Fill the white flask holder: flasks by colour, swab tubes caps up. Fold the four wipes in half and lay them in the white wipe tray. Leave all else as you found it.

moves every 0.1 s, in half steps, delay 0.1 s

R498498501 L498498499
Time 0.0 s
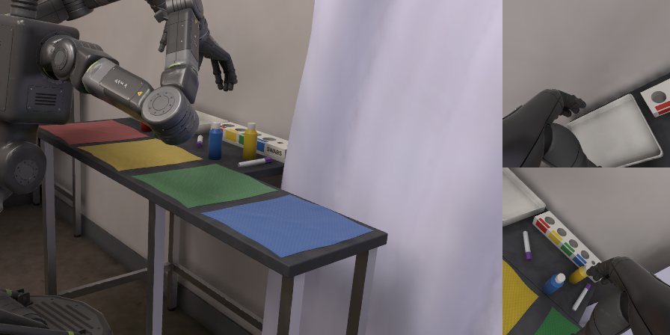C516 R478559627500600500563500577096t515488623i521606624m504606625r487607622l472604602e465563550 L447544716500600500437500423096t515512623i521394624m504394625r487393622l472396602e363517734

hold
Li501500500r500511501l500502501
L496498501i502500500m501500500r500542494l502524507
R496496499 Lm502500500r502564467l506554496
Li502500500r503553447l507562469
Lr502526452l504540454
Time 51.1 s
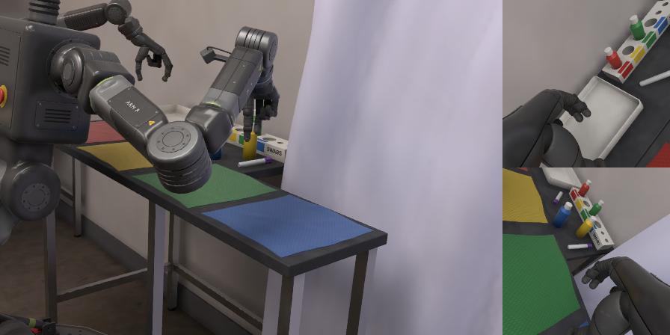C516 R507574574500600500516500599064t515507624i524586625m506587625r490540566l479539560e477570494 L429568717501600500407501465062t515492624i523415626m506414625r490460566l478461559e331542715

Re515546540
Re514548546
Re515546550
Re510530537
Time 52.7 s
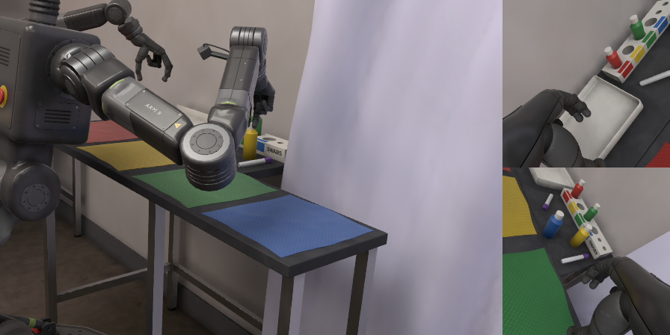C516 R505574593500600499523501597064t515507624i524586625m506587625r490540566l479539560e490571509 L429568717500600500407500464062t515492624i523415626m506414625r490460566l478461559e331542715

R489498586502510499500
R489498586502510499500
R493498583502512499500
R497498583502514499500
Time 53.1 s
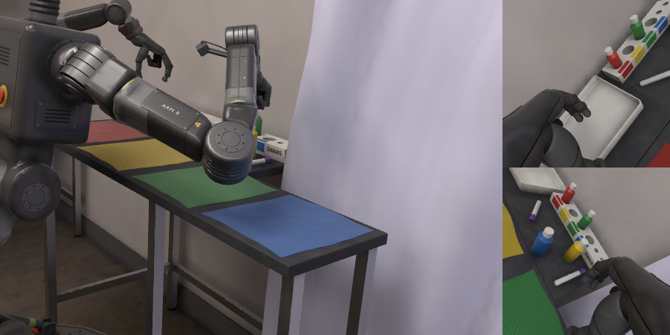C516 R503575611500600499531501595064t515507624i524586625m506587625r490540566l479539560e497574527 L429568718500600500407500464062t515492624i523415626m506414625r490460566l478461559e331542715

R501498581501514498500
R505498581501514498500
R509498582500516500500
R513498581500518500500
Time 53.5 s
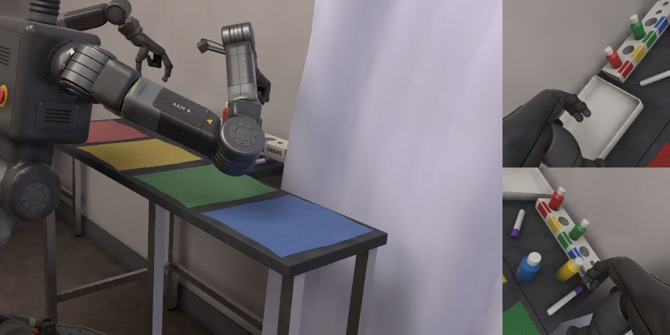C516 R504575628500600499540500591064t515507624i524586625m506587625r490540566l479539560e501575546 L429568718501600500407500464062t515492624i523415626m506414625r490460566l478461559e331542715

R515496579502518499500
R513496571501516498500
R512498561501514498500
R509498543502510499500
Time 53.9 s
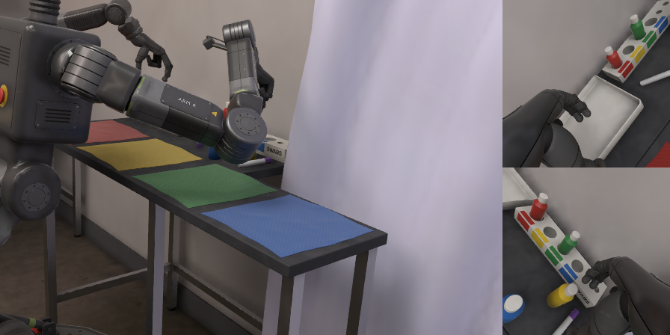C516 R507574645500600499551501586064t515507624i524586625m506587625r490540566l479539560e501573562 L429568718501600500407500464062t515492624i523415626m506414625r490460566l478461559e331542715

R505498526502506499500
hold
R500498500
hold
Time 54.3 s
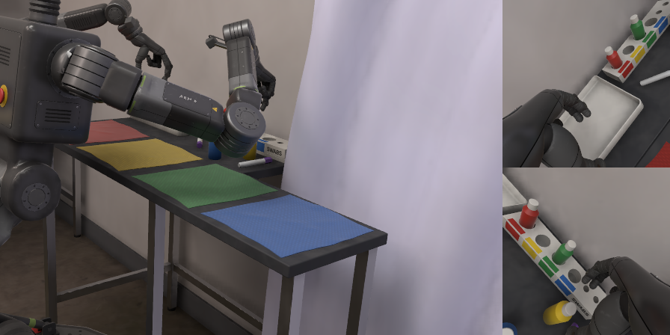C516 R508574652500600499556500583064t515507624i524586625m506587625r490540566l479539560e500572568 L429568718501600500407500465062t515492624i523415626m506414625r490460566l478461559e330542715

hold
hold
hold
R501498498
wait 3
R499504496
R499512496
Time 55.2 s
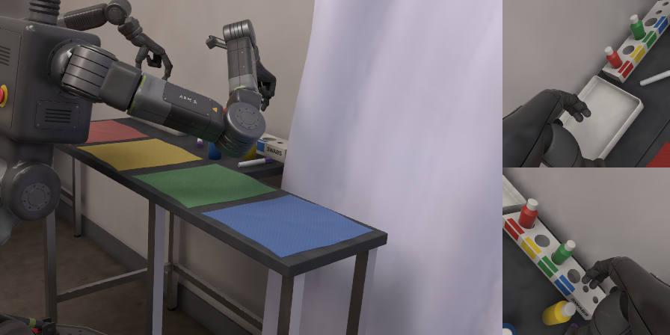C516 R508575652501600500556500583064t515507624i524586625m506587625r490540566l479539560e500572568 L429568718501600500407500464062t515492624i523415626m506414625r490460566l478461559e330542715

R501526496
R501540496501500502500
R501552496
R499556498
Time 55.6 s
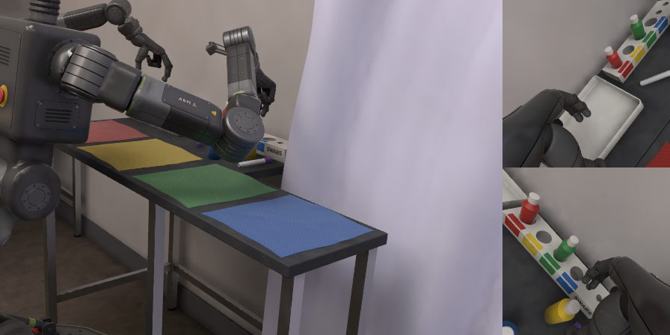C516 R508580652500600500556500583064t515507624i524586625m506587625r490540566l479539560e499575566 L429568718501600500407500465062t515492624i523415626m506414625r490460566l478461559e330542715

R499554498
R499548498
R499532498
R499518498
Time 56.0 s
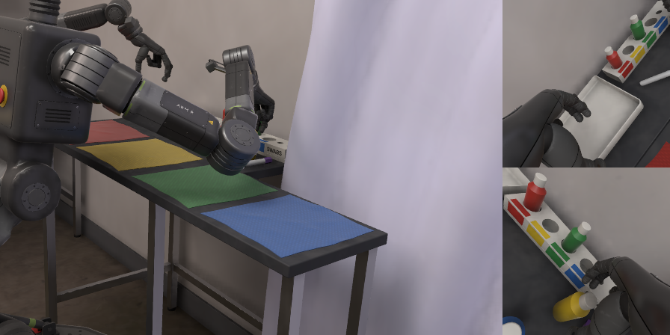C516 R508591652500600500556500583064t515507624i524586625m506587625r490540566l479539560e497581563 L429568718501600500407500465062t515492624i523415626m506414625r490460566l478461559e330542715

R499508496
hold
R499498498
hold
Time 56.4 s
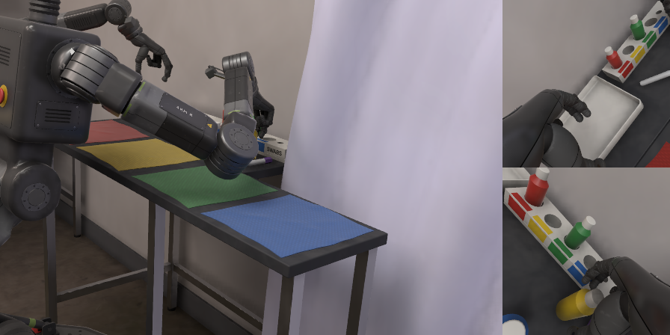C516 R508594652500600500556500583064t515507624i524586625m506587625r490540566l479539560e497583562 L429568718501600500407500465062t515492624i523415626m506414625r490460566l478461559e330542715

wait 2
Rt500503500i500497500m500497500
Rt500509500i500492500m500492500
Rt500512500i500488500m500488500
Rt500512500i500488500m500488500
Rt500510500i500488500m500488500
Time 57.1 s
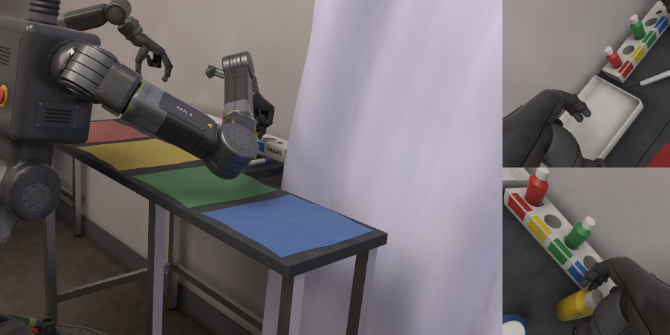C516 R508594652500600500556500583046t515516624i524577625m506578625r490540566l479539560e497583562 L429568718501600500407500465062t515492624i523415626m506414625r490460566l478461559e330542715

Rt500509500i500495500m500495500
Rt500502500i500495500m500495500
Rt500503499m500497499r500500499l500500499
Rt501515496i499490498m500491497r500500497l500500498
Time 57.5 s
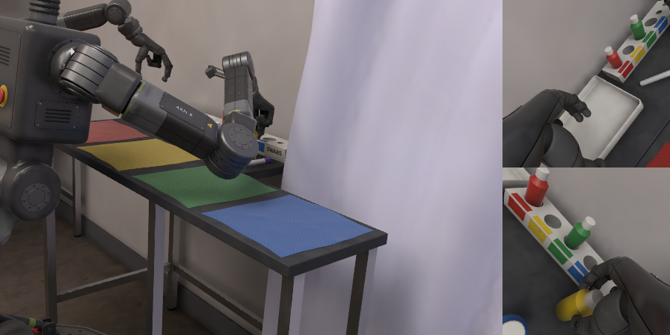C516 R508594652500600500556500583033t515522625i524570626m506570626r490540566l479539560e497583562 L429568718501600500407500465062t515492624i523415626m506414625r490460566l478461559e330542715

Rt503528491i498486496m500487495l501500497
Rt503530490i498485495m499487495r500500497
Rt503530490i498483495m499485495r500500497l501501497
Rt503529491r500500497
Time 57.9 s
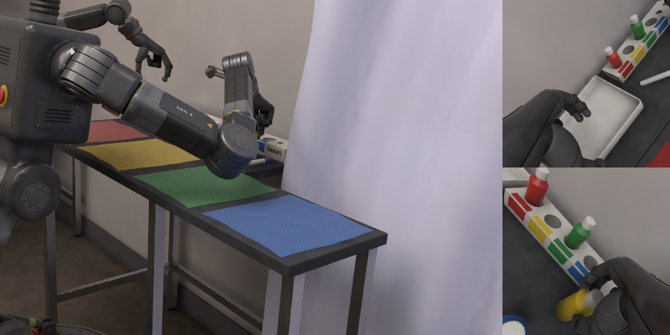C516 R508594652500600500556500583029t515524624i524568625m506568625r490540563l479539557e497583562 L429568718501600500407500465062t515492624i523415626m506414625r490460566l478461559e330542715

Rt503527491i498484496m500486495r500500497l501500498
Rt503526492i498486496m500488495r500500497l500500498
Rt502523493i498488496m500489496l500500498
Rt502521495i498489497m500490497r500501497l500500498
Rt502519495i498490497m500491497l500501498
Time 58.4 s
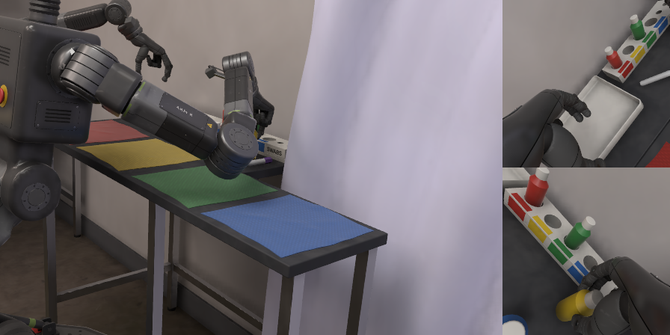C516 R508594652500600500556500583029t515523624i524568625m506568625r490540559l479540554e497583562 L429568718501600500407500465062t515492624i523415626m506414625r490460566l478461559e330542715

Rt502518495
Rm500492497r499501499
Rt502518496l500501499
Rt502520495m500491497r499501499
Rt502522494i498489497m499490496r500501499
Rt503523494
Rr500502499
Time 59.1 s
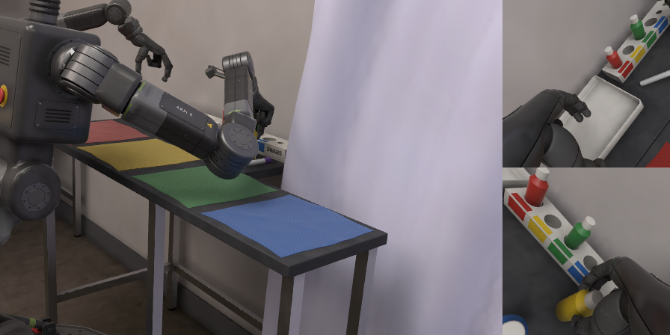C516 R508594652500600500556500583030t515523624i524568625m506568625r490542556l478542551e497583562 L429568718501600500407500464062t515492624i523415626m506414625r490460566l478461559e330542715

Ri499488497
hold
hold
R499488498
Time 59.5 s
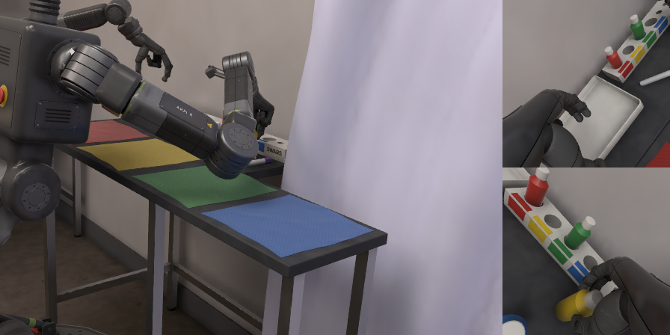C516 R508594652500600500556500583030t516523624i524568625m506567625r490543556l478542551e497583562 L429568718501600500407500464062t515492624i523415626m506414625r490460566l478461559e330542715

R499476498
R499454498
R497438503t502522494m500491497
R487434520502502499500
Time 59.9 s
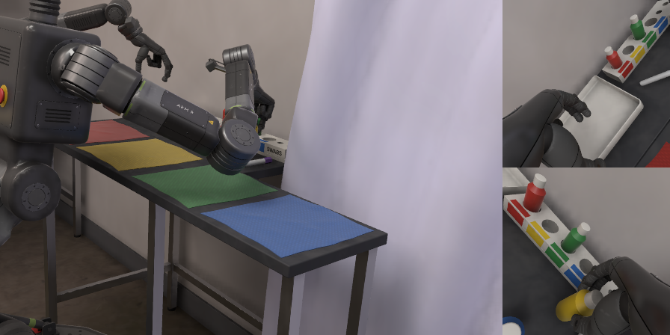C516 R508588652500600500556500583030t516523624i524568625m506567625r490543556l478542551e498581563 L429568718501600500407500465062t515492624i523415626m506414625r490460566l478461559e330542715

R474440542
R462460562
R455480574
R453492579
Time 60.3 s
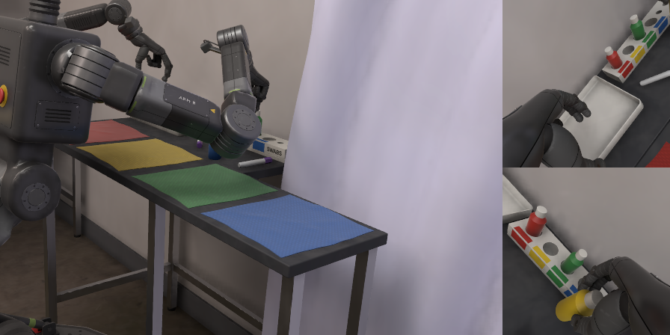C516 R503578662500600500556500583030t516523624i524568625m506567625r490543556l478542551e498574574 L429568718501600500407500464062t515492624i523415626m506414625r490460566l478461559e330542715

R455490580
R461492581e475472571
R476494581t501521494i498489497e483456560
R501496582e483452554
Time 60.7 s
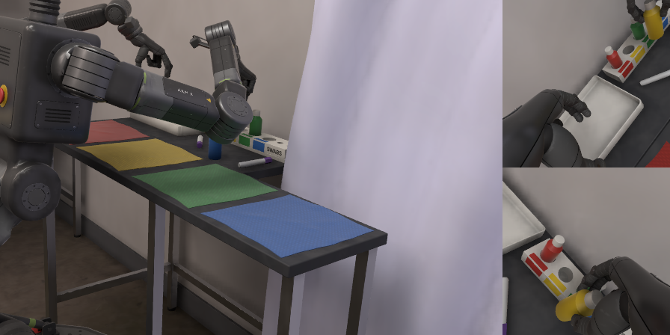C516 R494577679500600500556500583030t516523624i524568625m506567625r490543556l478542551e493570590 L429568718501600500407500464062t515492624i523415626m506414625r490460566l478461559e330542715

R527500578
R540506566
R540510551
R526514528501500498500
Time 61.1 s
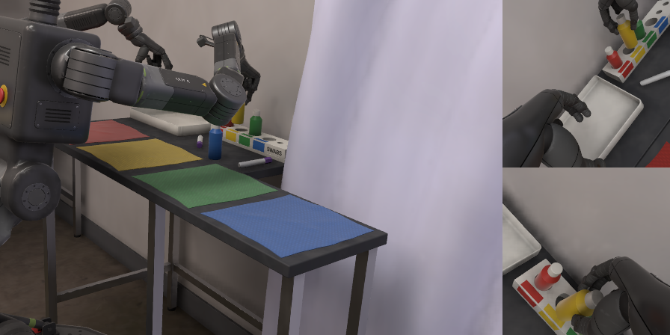C516 R499578694499600500556501583030t515523624i524568625m506568625r490543556l478542551e488562601 L429568718501600500407500464062t515492624i523415626m506414625r490460566l478461559e331542715

R510516508
R503512497
hold
hold
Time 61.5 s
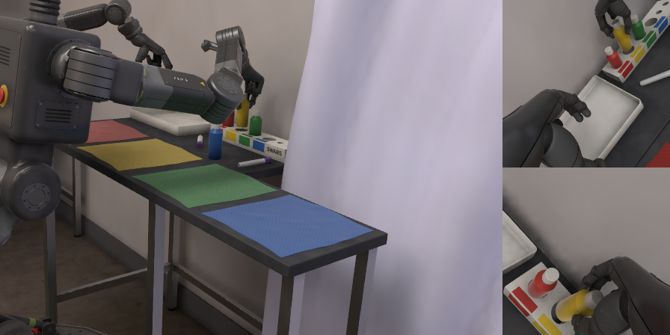C516 R502581697500600500556500583030t515523624i524568625m506568625r490543556l478542551e486562603 L429568718501600500407500465062t515492624i523415626m506414625r490460566l478461559e331542715

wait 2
R499498496
R497500497
R497502497
R497506497
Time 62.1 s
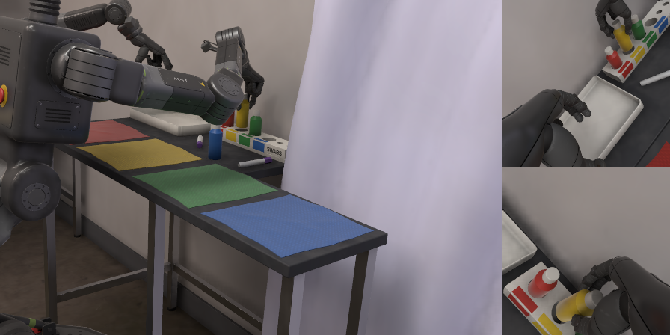C516 R501582697501600500556500583030t515523624i524568625m506568625r490543556l478542551e487562603 L429568718501600500407500464062t515492624i523415626m506414625r490460566l478461559e330542715

R497508497
R499508496
R499508498
R499508498
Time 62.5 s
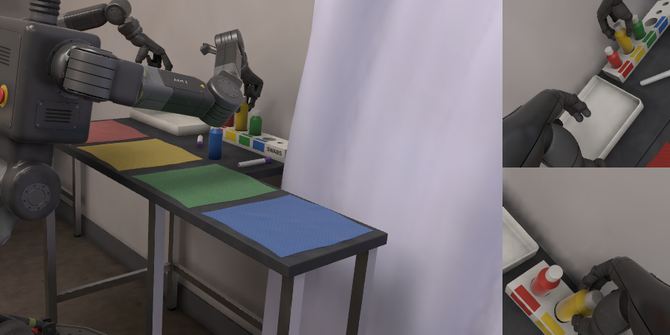C516 R501584697501600500556500583030t515523624i524568625m506568625r490543556l478542551e486563602 L429568718501600500407500464062t515492624i523415626m506414625r490460566l478461559e330542715

R499508498
R499508496
R499508496
R499508496
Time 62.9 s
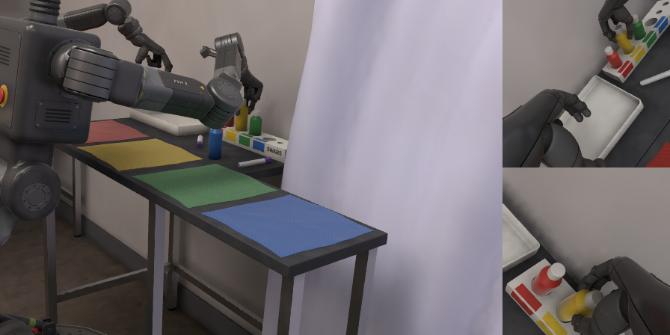C516 R501586697501600500556500583030t515523624i524568625m506568625r490543556l478542551e486565602 L429568718501600500407500464062t515492624i523415626m506414625r490460566l478461559e330542715

R499508498
R499508498
R499508498
R499508496
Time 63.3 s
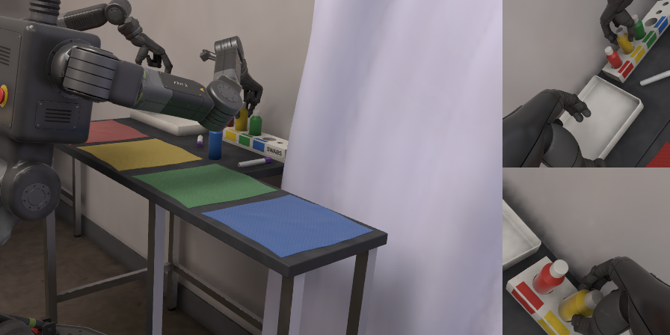C516 R501588697501600500556500583030t515523624i524568625m506568625r490543556l478542551e486566602 L429568718501600500407500465062t515492624i523415626m506414625r490460566l478461559e330542715

R501508496
R501508498
R499508498
R499508498
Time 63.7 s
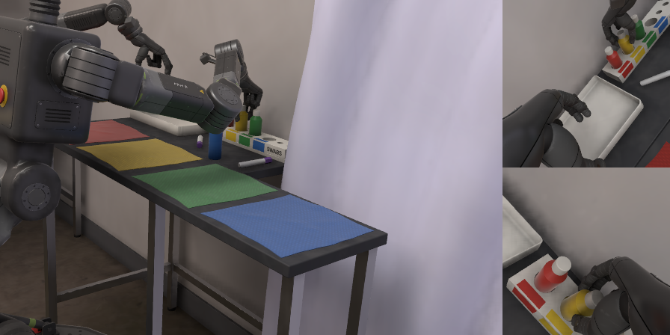C516 R501591697500600500556500583030t515523624i524568625m506568625r490543556l478542551e486567601 L429568718501600500407500465062t515492624i523415626m506414625r490460566l478461559e330542715

R499496498t503521495i498488497
R499496496
hold
hold
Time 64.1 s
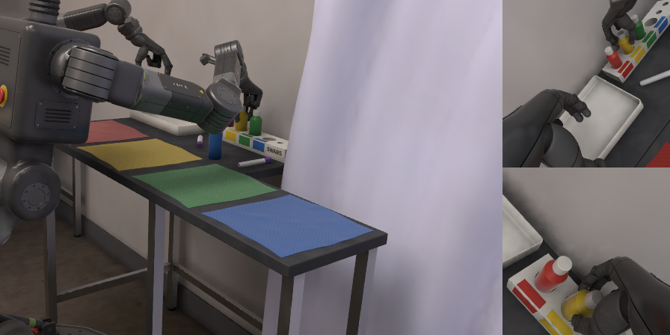C516 R501591697500600500556500583030t515523624i524568625m506568625r490543556l478542551e486568601 L429568718501600500407500464062t515492624i523415626m506414625r490460566l478461559e331542715

hold
hold
Rt502517496i498490498m500493498
R499498498t501507499i499496499m500497499
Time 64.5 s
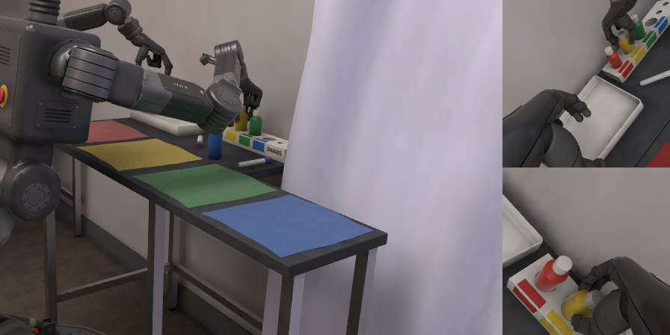C516 R501591697500600500556500583030t515523624i524568626m506568625r490543556l478542551e486568601 L429568718501600500407500465062t515492624i523415626m506414625r490460566l478461559e331542715

Rt500499500i500501500m500501500
Rt500499500m500501500
Rt500498500i500502500m500502500
Rt500498500i500502500m500502500
Rt500495500i500506500m500506500r500499501l500500501
Rt500491500i500510500m500511500r500498504l501498503
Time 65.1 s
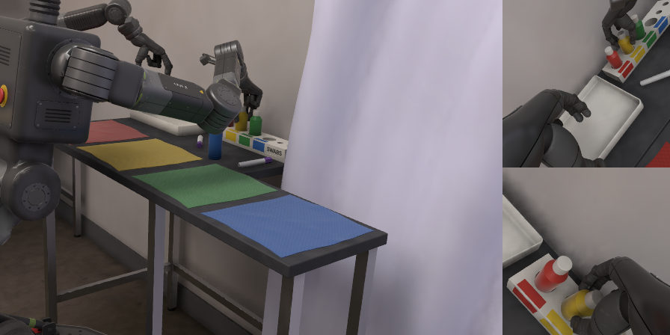C516 R501591697500600500556500583035t515521625i524571626m506570625r490543556l478542551e486568601 L429568718501600500407500465062t515492624i523415626m506414625r490460566l478461559e331542715

Rt500488500i500513500m500514500r500499503l501498505
Rt500491500r500498506l500499503
Rr500499504l500500502
Rr500500504l500500502
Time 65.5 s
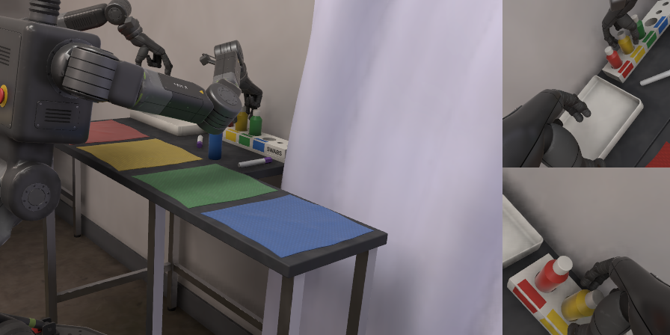C516 R501591697500600500556500583059t515510625i524583626m506584626r490542560l479540555e486568601 L429568718501600500407500464062t515492624i523415626m506414625r490460566l478461559e330542715

Rr500501503
Rr500500502l500500502
Rr500500502l500500502
Rr500499501
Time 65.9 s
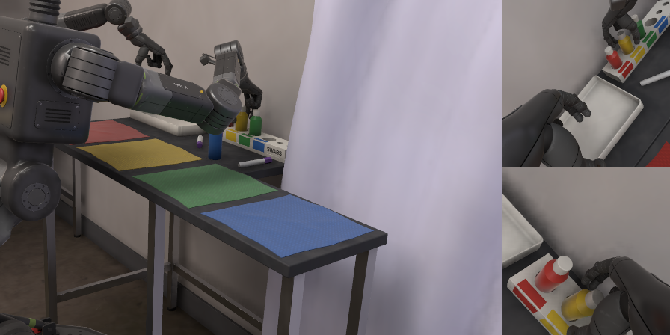C516 R501591697501600500556500583062t515508625i524585626m506585625r490541565l478540558e486568601 L429568718501600500407500464062t515492624i523415626m506414625r490460566l478461559e330542715

Rr500499501
R499490496
R499480496l501499501
R501462498
R499446498
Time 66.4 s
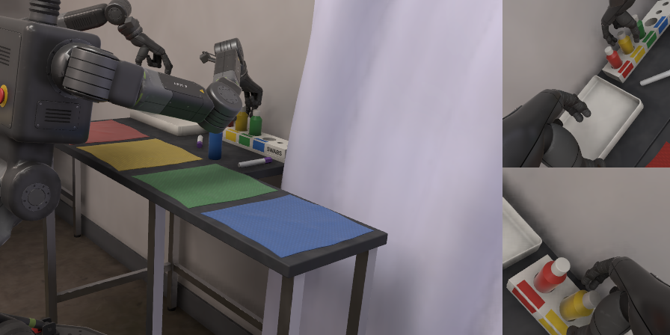C516 R501589697501600500556500583062t515508625i524585626m506585625r490540566l478539559e486567601 L429568718501600500407500465062t515492624i523415626m506414625r490460566l478461559e330542715

R499436498
R499438498
R501452496
R499468496
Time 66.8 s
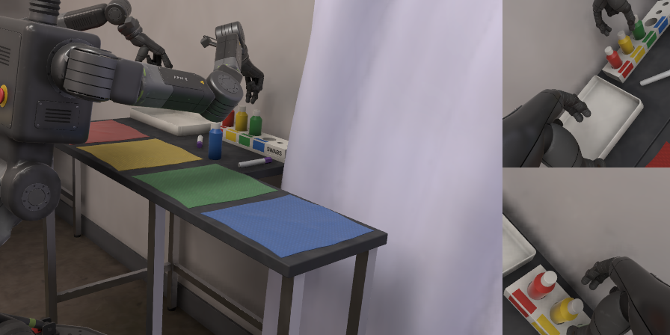C516 R501577697501600500556500583062t515508625i524585626m506585625r490540566l479539560e486561604 L429568718501600500407500465062t515492624i523415626m506414625r490460566l478461559e330542715

R499484496
R499492498
hold
hold
hold
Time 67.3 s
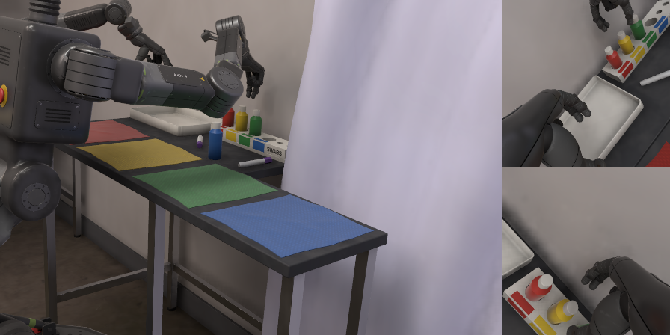C516 R501574697500600500556500583062t515508625i524585626m506585625r490540566l479539560e486558604 L429568718501600500407500464062t515492624i523415626m506414625r490460566l478461559e331542715

R496494486
R491490473
R485486452500498500500
R480486431501496502500
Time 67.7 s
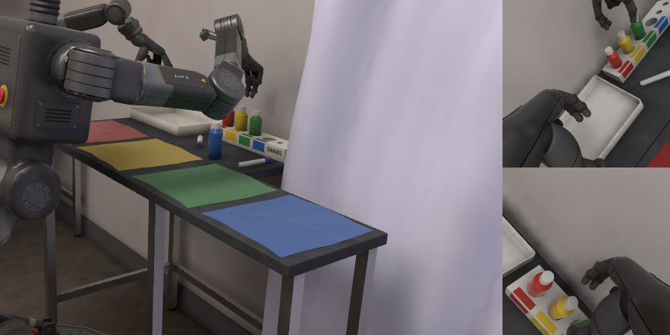C516 R500573694501600500556499583062t515508625i524585626m506585625r490540566l479539560e487559603 L429568718501600500407500465062t515492624i523415626m506414625r490460566l478461559e331542715

R475492412501492502500
R470498400500490500500e535532429
R466502393498488501500
R466500393498488501500
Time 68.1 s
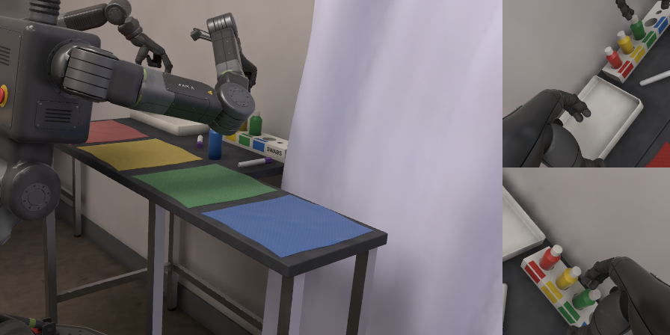C516 R494572676501600501551498586062t515508625i524585626m506585625r490540566l479539560e494565591 L429568718501600500407500465062t515492624i523415626m506414625r490460566l478461559e330542715

R466502395499488502500
R466502395499488502500
R471502404499488502500e523502422
R474504418498490501500e524490425
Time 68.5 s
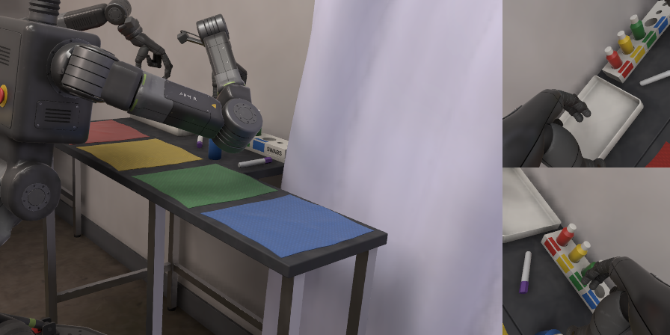C516 R487573655500600501544499590062t515508625i524585626m506585625r490540566l479539560e498572576 L429568718501600500407500465062t515492624i523415626m506414625r490460566l478461559e330542715

R484510446e513496449
R491514473
R497510490499498502500
hold
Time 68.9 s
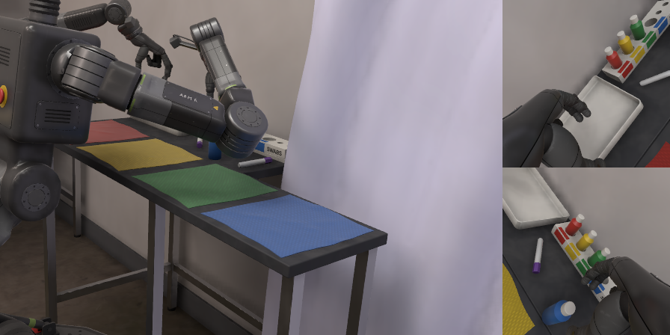C516 R484575646500600501541499591062t515508625i524585626m506585625r490540566l479539560e501571564 L429568718501600500407500464062t515492624i523415626m506414625r490460566l478461559e330542715

hold
hold
R499504498
R499512498
R499524498
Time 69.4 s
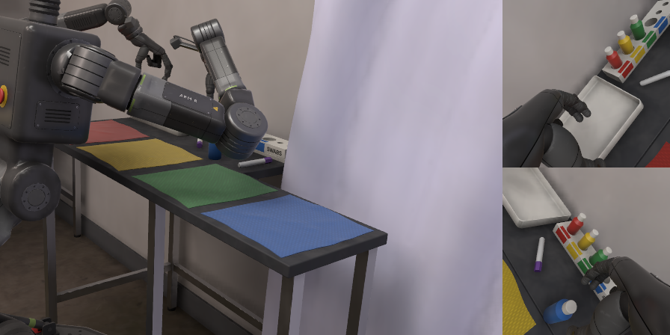C516 R484576646500600500540500592062t515508625i524585626m506585625r490540566l479539560e501572564 L429568718501600500407500465062t515492624i523415626m506414625r490460566l478461559e331542715

R499536498
R499548498500502500500
R499554498
R498552501
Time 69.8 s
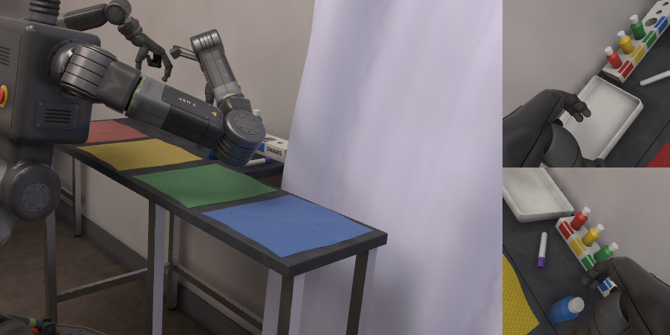C516 R484583646500600500541500591062t515508625i524585626m506585625r490540566l479539560e500576561 L429568718501600500407500465062t515492624i523415626m506414625r490460566l478461559e331542715

R499544498
R499532498
R499518498
R499508498
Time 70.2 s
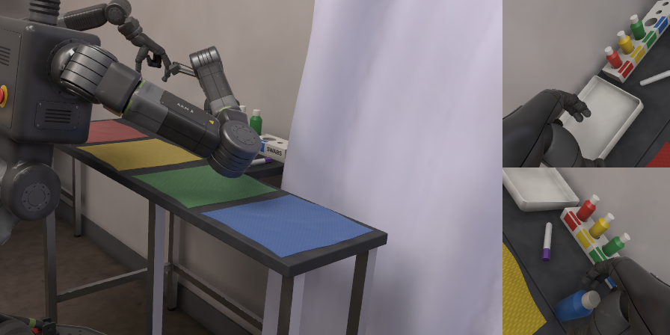C516 R484593646500600500541500591062t515508625i524585626m506585625r490540566l479539560e498581558 L429568718501600500407500464062t515492624i523415626m506414625r490460566l478461559e331542715

hold
hold
hold
Rt500505500i500495500m500494500
Rt500511500i500490500m500489500
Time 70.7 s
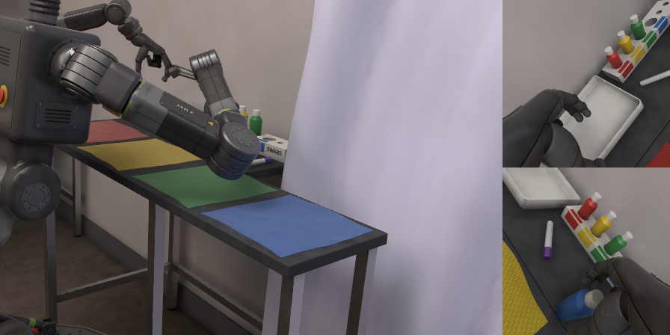C516 R484594646500600500541500591062t515508625i524585626m506585625r490540566l479539560e498581557 L429568718501600500407500464062t515492624i523415626m506414625r490460566l478461559e331542715

Rt500511500i500489500m500488500
Rt500511500i500488500m500488500
Rt500510500i500494500m500495500
Rt500509500i500493500m500494500
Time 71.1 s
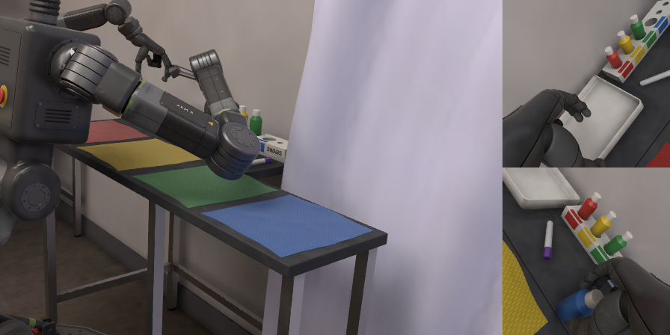C516 R484594646500600500541500591036t515520625i524572626m506571626r490540566l479539560e498581557 L429568718501600500407500465062t515492624i523415626m506414625r490460566l478461559e331542715

Rt499500500i500495500m500495500
Rt501509498i499492498m500493498r500500499l500500499
Rt502521493i498488496m500489495r500500497l500500497
Rt503527491i498488496m500489495l501500497
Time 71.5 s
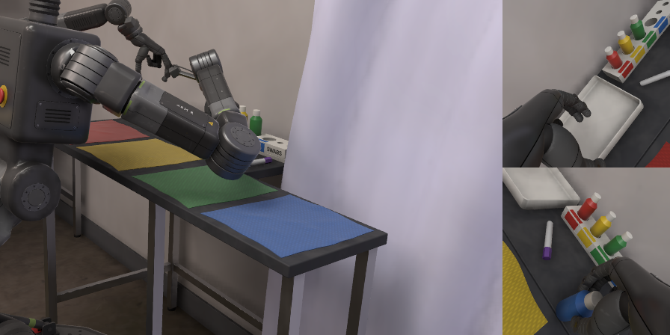C516 R484594646500600500541500591031t515522625i524568626m506568626r490540565l479539559e498581557 L429568718501600500407500465062t515492624i523415626m506414625r490460566l478461559e331542715

Rt502524493i499490497m500491496r500500497
Rt502525493i499487497m500488496r500500497l501501497
Rt502525493i498486497
Rr500500497
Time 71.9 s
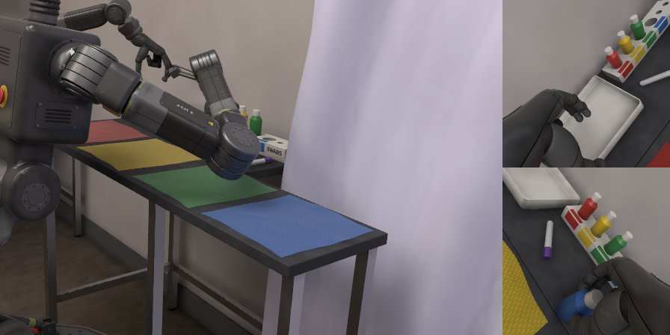C516 R484594646500600500541500591029t515524624i524568625m506568625r490540562l479539555e498581557 L429568718501600500407500465062t515492624i523415626m506414625r490460566l478461559e331542715

Rt502523493i498487496m500489496r500500497l500500498
Rt501522494i498488496l500500498
Rt501520495i499489497m500490497r500501498
Rt501519495m500491497r500501498l500501498
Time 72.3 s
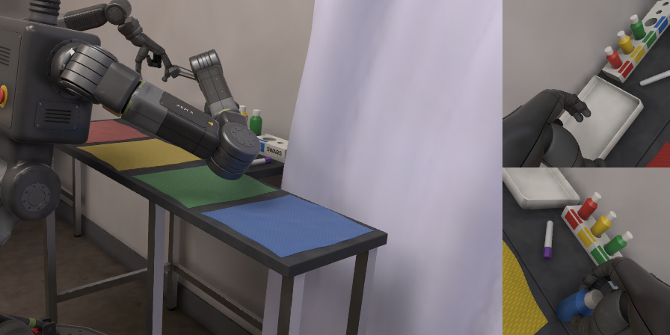C516 R484594646500600500541500591029t515523624i524568625m506568625r490540559l479540553e498581557 L429568718501600500407500465062t515492624i523415626m506414625r490460566l478461559e331542715

hold
Ri498490497r499501499
Rt502518496l500501499
hold
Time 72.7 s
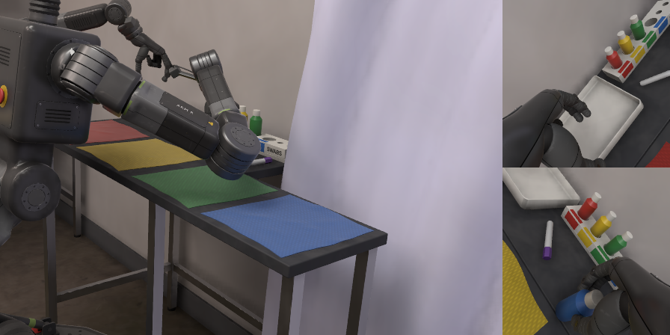C516 R484594646500600500541500591030t515523624i524568626m507568625r490541557l479541551e498581557 L429568718501600500407500464062t515492624i523415626m506414625r490460566l478461559e331542715

Rr500502499
Rt502520495
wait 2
R499488496
R499476496
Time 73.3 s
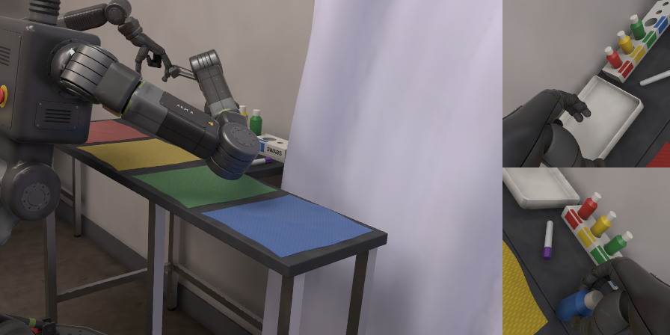C516 R484594646500600500541500591030t515523624i524567625m507567625r490543556l478542551e498581557 L429568718501600500407500464062t515492624i523415626m506414625r490460566l478461559e331542715

R499458498
R502444499
R515434509499502498500
R528436520499504498500
